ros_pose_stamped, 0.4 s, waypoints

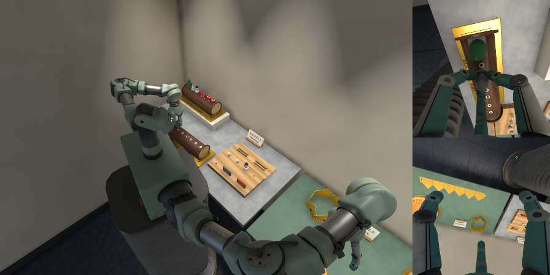R 387 -504 468, 0 0 -100, 0 100 0, 142, tips 0 -82 147, 71 41 147, -71 41 147. L 277 486 150, 0 -1 -100, 79 61 0, 21, tips 0 20 146, 15 -9 146, -16 -9 146. Base. Camera -54 -579 1193, 30 61 -73, 89 -45 -1
right_pose: {position: {x: 0.3871, y: -0.5043, z: 0.4680}, orientation: {x: -0.001, y: -1.000, z: 0.000, w: 0.000}}
right_gripper: {position: 0.1421}
right_thumb: {thumb_x: 0.0000, thumb_y: -0.0818, thumb_z: 0.1467}
right_index: {index_x: 0.0707, index_y: 0.0408, index_z: 0.1467}
right_middle: {middle_x: -0.0707, middle_y: 0.0408, middle_z: 0.1467}
left_pose: {position: {x: 0.2772, y: 0.4860, z: 0.1496}, orientation: {x: 0.442, y: 0.897, z: -0.002, w: 0.003}}
left_gripper: {position: 0.0213}
left_thumb: {thumb_x: 0.0000, thumb_y: 0.0195, thumb_z: 0.1461}
left_index: {index_x: 0.0154, index_y: -0.0087, index_z: 0.1461}
left_middle: {middle_x: -0.0164, middle_y: -0.0093, middle_z: 0.1465}
base: {forward: 0.0000, left: 0.0000, turn_left: 0.000}

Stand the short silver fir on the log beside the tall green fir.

right_pose: {position: {x: 0.3871, y: -0.5048, z: 0.4675}, orientation: {x: -0.001, y: -1.000, z: -0.001, w: 0.000}}
left_pose: {position: {x: 0.2775, y: 0.4860, z: 0.1450}, orientation: {x: 0.442, y: 0.897, z: 0.000, w: 0.003}}
left_gripper: {position: 0.0065}
left_thumb: {thumb_x: 0.0000, thumb_y: 0.0143, thumb_z: 0.1441}
left_index: {index_x: 0.0093, index_y: -0.0048, index_z: 0.1432}
left_middle: {middle_x: -0.0092, middle_y: -0.0045, middle_z: 0.1433}
